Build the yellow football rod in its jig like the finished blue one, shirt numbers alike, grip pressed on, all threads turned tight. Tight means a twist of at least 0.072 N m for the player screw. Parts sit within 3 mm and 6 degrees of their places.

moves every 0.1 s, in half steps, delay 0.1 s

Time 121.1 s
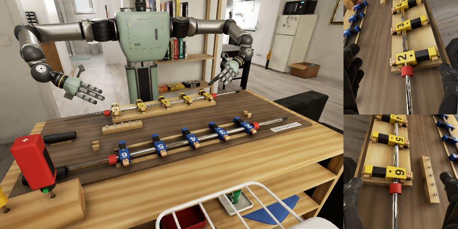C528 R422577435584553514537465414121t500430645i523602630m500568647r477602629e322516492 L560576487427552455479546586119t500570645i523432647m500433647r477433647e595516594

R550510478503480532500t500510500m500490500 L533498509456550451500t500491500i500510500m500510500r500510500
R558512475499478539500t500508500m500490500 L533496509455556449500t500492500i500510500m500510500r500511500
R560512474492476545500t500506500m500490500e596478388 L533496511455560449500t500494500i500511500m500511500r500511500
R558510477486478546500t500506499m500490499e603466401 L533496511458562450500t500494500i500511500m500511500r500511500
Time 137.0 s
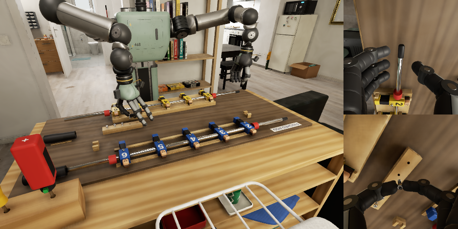C528 R457589417501600500587500451005t500487628i523592637m500509631r477594637e393491445 L592579496492600497535500406034t500527645i523475646m500475647r477475646e597497570

R584488581e566496499
R589496586e576502501
R587498585e577502505
R585498585e584504510
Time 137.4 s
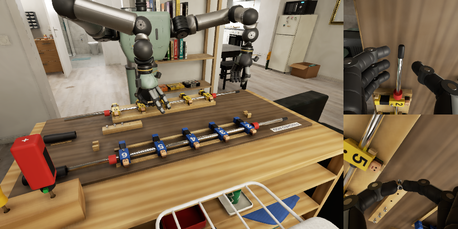C528 R475585433500600500587500451005t500487628i523592638m500509631r477592638e406488445 L592579496492600497535500406034t500527645i523475646m500475647r477475646e597497570

R588498589e587502515
R585496585e593484528
R585496585e596484536
R585496583e590498535
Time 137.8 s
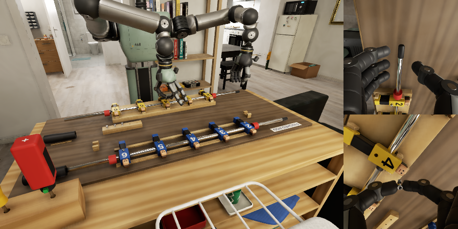C528 R494585452500600500587500451005t500487628i523591638m500509631r477592638e425487449 L592579496492600497535500406034t500527645i523475646m500475647r477475646e597497570

R580498580e586508536
R567500569e573510535
R551504554e558512530
R532510534e537516518
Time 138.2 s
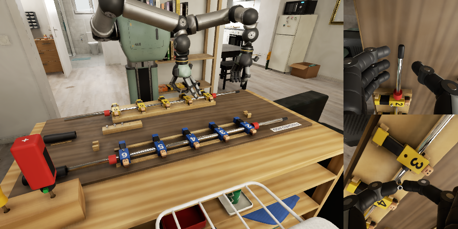C528 R512585468499600499587500451005t500487628i523591638m500509631r477592638e443487457 L592579496492600497535500406034t500527645i523475646m500475647r477475646e597496569

R514514517e521512510
R503510505
hold
hold
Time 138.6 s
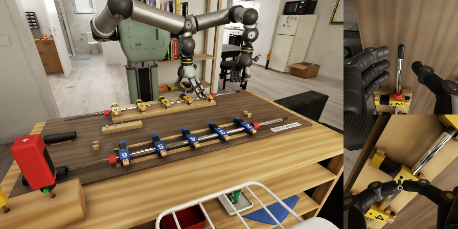C528 R517587473500600499587500451005t500487628i523591638m500509631r477592638e449489460 L592579496492600497535500406034t500527645i523475646m500475647r477475646e597497569

hold
R498502498
R499506496
R499508496
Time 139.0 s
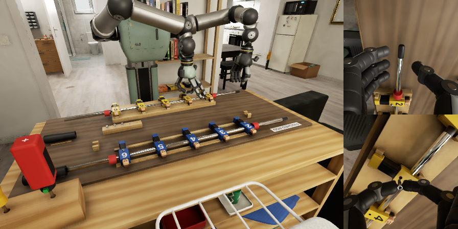C528 R517588473500600500587500451005t500487628i523591638m500509631r477592638e449489459 L592579496492600497535500406034t500527645i523475646m500475647r477475646e597497569

R498510498
R496510501
R497508503
R497508503
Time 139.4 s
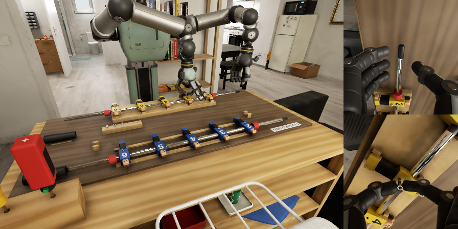C528 R517590472500600500587500451005t500487628i523591638m500509631r477592638e449491459 L592579496492600497535500406034t500527645i523475646m500475647r477475646e597497569

R496510501
hold
R498500500
hold
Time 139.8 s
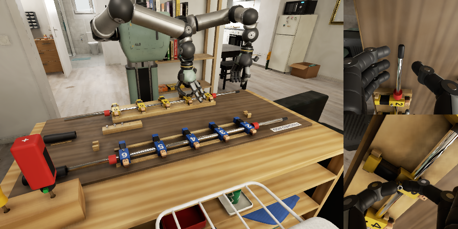C528 R517592472500600500587500451005t500487628i523591638m500509631r477592638e449492459 L592579496492600497535500406034t500527645i523475646m500475647r477475646e597497569

hold
Rr500504497
Rt500501500m500499500r500501499
Rt500499500m500501500r500501500
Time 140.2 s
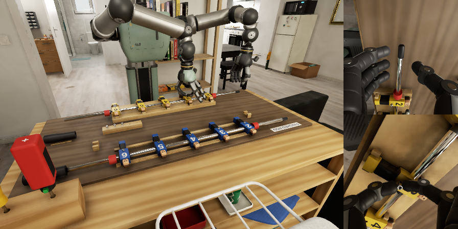C528 R517592472500600500587500451005t500487628i523591638m500509631r477592638e449492459 L592579496492600497535500406034t500527645i523475646m500475647r477475646e597497569

hold
Rt500499500m500501500r500501499
Rt500498500m500501500
Rt500496500m500503500r500498502
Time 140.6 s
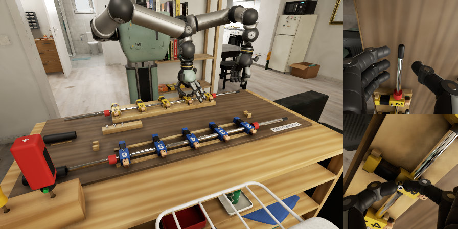C528 R517592472500600500587500451008t500485629i523591638m500511631r477591638e449492459 L592579496492600497535500406034t500527645i523475646m500475647r477475646e597497569

R496494501t500495500m500504500
R496472501t500497500i500505496m500505500r500505496
R491452496t500499500i500508494r500509493
R458462467i500509493r500509493
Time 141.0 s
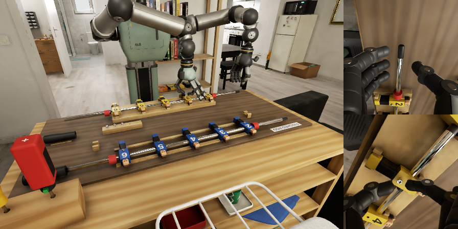C528 R517588472500600500587500451016t500481629i523594636m500515631r477592638e449491459 L592579496492600497535500406034t500527645i523475646m500475647r477475646e597497569

R422482436r500507494e426482463
R403498417i500504497r500505496e411488459
R401504416e410496463
R404506419i500501499e411500469
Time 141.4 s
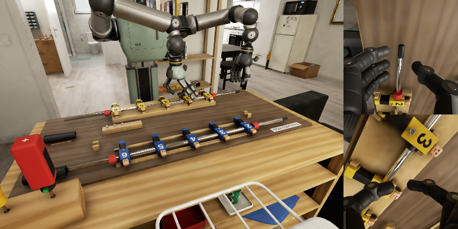C528 R500585458500600500587500451017t500481629i523602630m500517631r477602630e434486452 L592579496492600497535500406034t500527645i523475646m500475647r477475646e597497569

R404504419e413498477
R404504419e416500482
R401504418i500503497e419502488
R403504417e424502493
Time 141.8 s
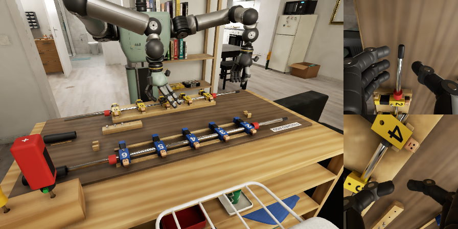C528 R480586440500600500587500451017t500481629i523599632m500517631r477602629e413486447 L592579496492600497535500406034t500527645i523475646m500475647r477475646e597497570

R401504416e429504496
R403504417e436506498
R409506422e445508500
R419508434e457508502
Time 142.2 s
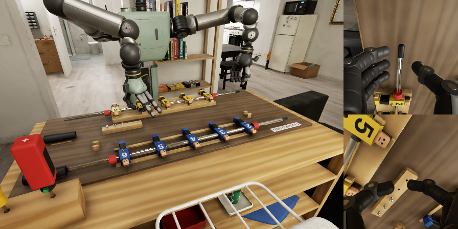C528 R459588422500600500587500451017t500481629i523600631m500517631r477602629e396486446 L592579496492600497535500406034t500527645i523475646m500475647r477475646e597497570

R438508451
R460512468
R478516484
R491512496
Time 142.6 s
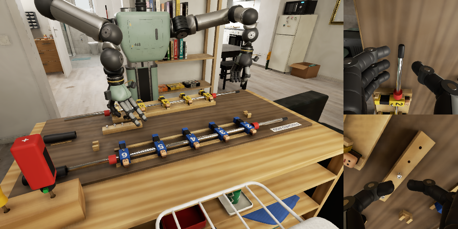C528 R448590412501600500587500451017t500481629i523600631m500517631r477602629e388488446 L592579496492600497535500406034t500527645i523475646m500475647r477475646e597497570

hold
hold
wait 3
R500498502
hold
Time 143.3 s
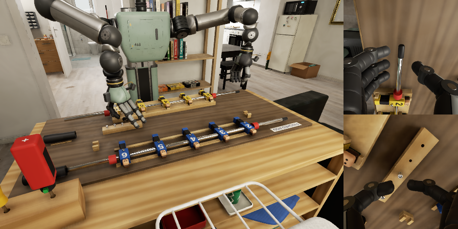C528 R447591412500600500587500451017t500481629i523600631m500517631r477602629e388489446 L592579496492600497535500406034t500527645i523475646m500475647r477475646e597497570

hold
hold
R498510500500500502500
R498522500
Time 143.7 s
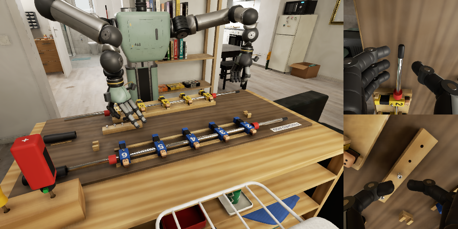C528 R448591412500600500587500451017t500481629i523600631m500517631r477602629e388489446 L592579496492600497535500406034t500527645i523475646m500475647r477475646e597497570

R498526500
R497526503
R497520503
R497512503
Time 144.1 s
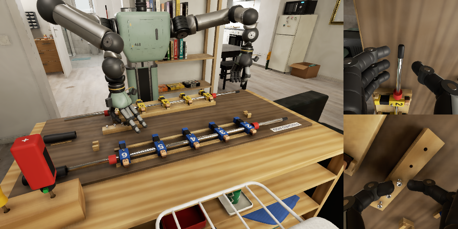C528 R448597412499600500587501451017t500481629i523600631m500517631r477602629e390492445 L592579496492600497535500406034t500527645i523475646m500475647r477475646e597497570

hold
R498500500
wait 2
Rt500502500i500502498m500498500
Rt500505500m500495500
Rm500495500e497514497
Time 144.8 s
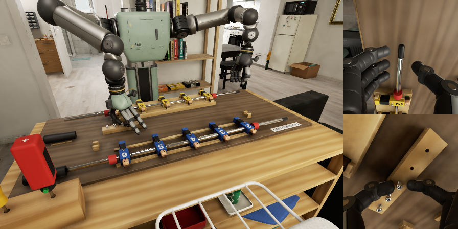C528 R448598412499600500587501451016t500482629i523600632m500516631r477602629e390493444 L592579496492600497535500406034t500527645i523475646m500475647r477475646e597497570

R496500501t500504500i500503497m500495500
R496500501t500503500m500495500
Rt500503500m500495500
Rt500500499i500503497m500498499
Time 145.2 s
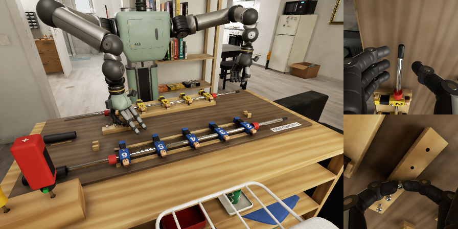C528 R447598412500600500587501451006t500486629i523599632m500510631r477602629e389495444 L592579496492600497535500406034t500527645i523475646m500475647r477475646e597497570

R498498502i500501499m500498498r500498502
R498494502t500502499i500499500m500496498r500496503
R498484500i500499501r500495504
R498462500t500503499
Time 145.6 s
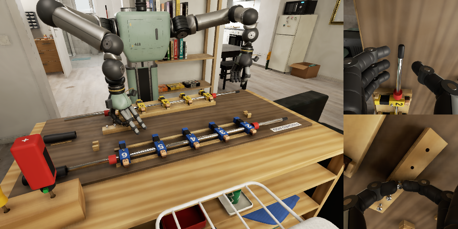C528 R447598412499600500587501451006t500486629i523596635m500509630r477599632e389494444 L592579496492600497535500406034t500527645i523475646m500475647r477475646e597497570

R504444507i500501499r500494504
R527444537e510468508
R553456570r500495504e526468506
R572474592500500500500i500498502r500497502e544478502
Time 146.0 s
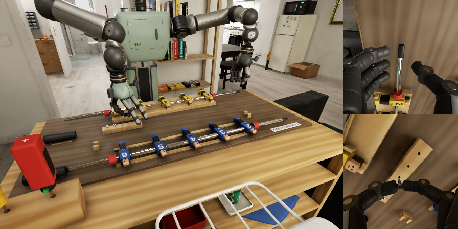C528 R451587417500600500587500451005t500487629i523596635m500509631r477593636e388489446 L592579496492600497535500406034t500527645i523475646m500475647r477475646e597497570

R580488601e553490498
R583496604e563500496
R581498603502500498500i500499500e569500499
R581496603i500501499e577498503
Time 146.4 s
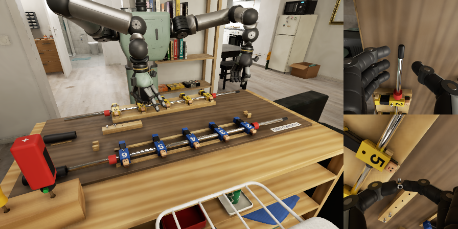C528 R469585438499600500587501451005t500487629i523594636m500509631r477591638e399486446 L592579496492600497535500406034t500527645i523475646m500475647r477475646e597497570

R576496600i500500499e579500507
R565500588i500497502e574504508
R552504568
R533510544
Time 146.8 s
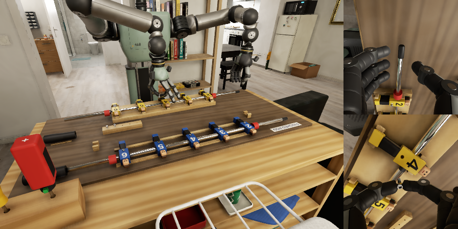C528 R485585458500600500587500451005t500487629i523593637m500509631r477591638e415486447 L592579496492600497535500406034t500527645i523475646m500475647r477475646e597497570

R513514522
R502510508
hold
R498498500
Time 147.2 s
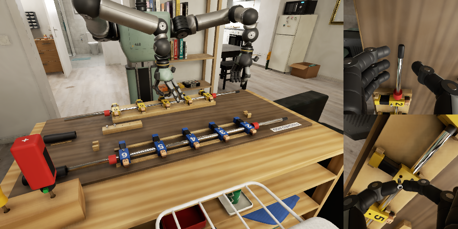C528 R488587462500600500587500451005t500487629i523591638m500509631r477591638e422488448 L592579496492600497535500406034t500527645i523475646m500475647r477475646e597497569

hold
hold
R500504498
R501508496
R500510498
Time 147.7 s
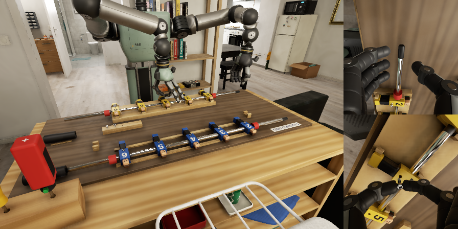C528 R489588462500600500587500451005t500487629i523591638m500509631r477591638e422488448 L592579496492600497535500406034t500527645i523475646m500475647r477475646e597497569

R498508500
R496508501
R496508501
R497508503
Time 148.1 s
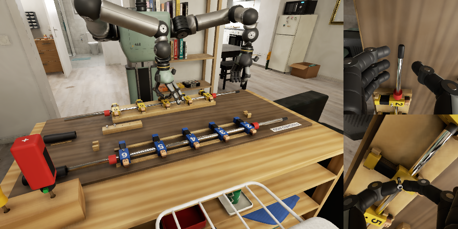C528 R489590461500600500587500451005t500487629i523591638m500509631r477591638e422489447 L592579496492600497535500406034t500527645i523475646m500475647r477475646e597497569

R497510503
hold
hold
hold
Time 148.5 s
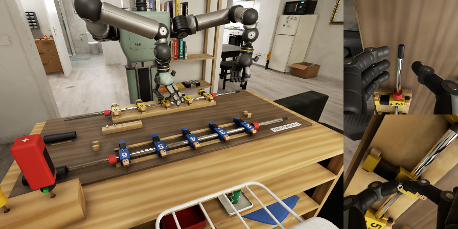C528 R489592462500600500587500451005t500487629i523591638m500509631r477591638e422491447 L592579496492600497535500406034t500527645i523475646m500475647r477475646e597497569

Rt500501500m500498499
Rt500501500m500499500
Rt500499500m500501500
hold
Rt500498500m500501500
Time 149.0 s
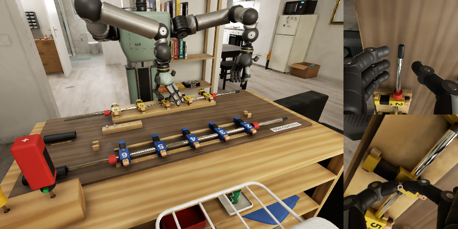C528 R489592462500600500587500451006t500486629i523591638m500510631r477591638e422491447 L592579496492600497535500406034t500527645i523475646m500475647r477475646e597497569

Rm500501500
Rt500495500i500501500m500505500r500501500
R498496500i500506496m500506499r500506496
R498476500t500497499i500508494r500508494
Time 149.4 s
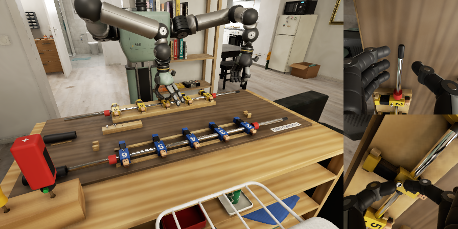C528 R489592462500600500587500451011t500484629i523592638m500512631r477591638e422491447 L592579496492600497535500406034t500527645i523475646m500475647r477475646e597497569

R493456495t500499500i500505496r500508494
R466462469t500501500i500506494m500501500r500506495e461474501
R439480438i500504497r500504497e437484494
R422494417i500504496e420496490
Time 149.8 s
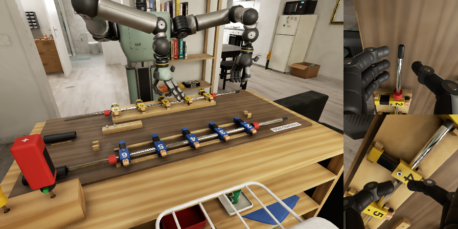C528 R486585459500600500587500451018t500481629i523598633m500517631r477601631e418486447 L593579496492600497535500406034t500527645i523475646m500475647r477475646e597497570

R416504412r500503497e422502491
R416508412r500502498
R419506414r500502498
R416506412i500501499
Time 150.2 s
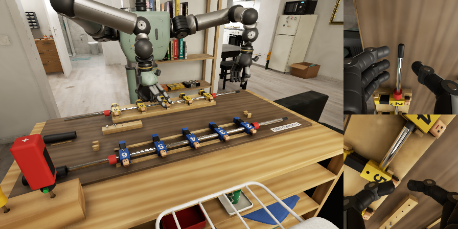C528 R469586440501600501587500451017t500482629i523601630m500517631r477601631e401486446 L592578496492600497535500406034t500527645i523475646m500475647r477475646e597496569

R415506413r500503497e446504504
R417506416
R425506421498502500500
R436508435
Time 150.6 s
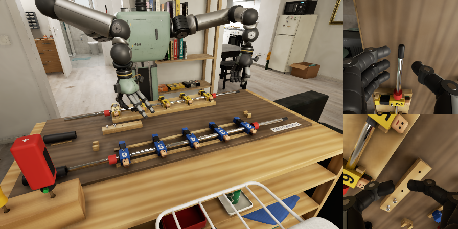C528 R452587421501600501587500451017t500482629i523602629m500517631r477601631e387488446 L592579496492600497535500406034t500527645i523475646m500475647r477475646e597497570

R449510448498500500500
R468514468
R485516487
R493510497
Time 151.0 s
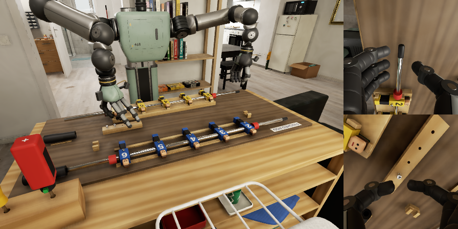C528 R441590410501600500587500451017t500482629i523602629m500517631r477601631e382490447 L592579496492600497535500406034t500527645i523475646m500475647r477475646e597497570

hold
hold
R498510502
R498522502500500502500
